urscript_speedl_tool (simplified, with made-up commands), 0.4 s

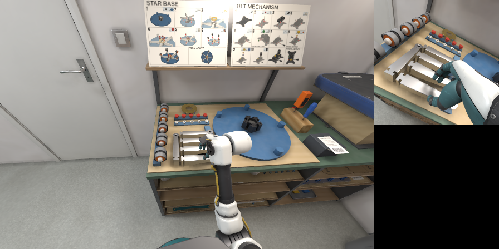R 92 509 371, -26 97 -3, -10 0 99, 40, tips 15 19 124, 24 73 125, 6 74 125, -10 40 66, -21 39 60. Base. Head -13 35. Camera 608, 2 67 74, 100 -3 0

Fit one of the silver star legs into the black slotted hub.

speedl(in_tool([0.017, -0.001, 0.028, 0.00, 0.00, -0.01]), a=5)
rq_move(154)
set_thumb([0.000, -0.004, 0.001])
set_index([0.000, 0.000, 0.000])
set_middle([0.000, 0.000, 0.000])
set_ring([0.000, 0.000, 0.000])
set_little([0.000, 0.000, -0.002])
set_base([0.000, 0.000, 0.000])
set_head([0.00, 0.00])
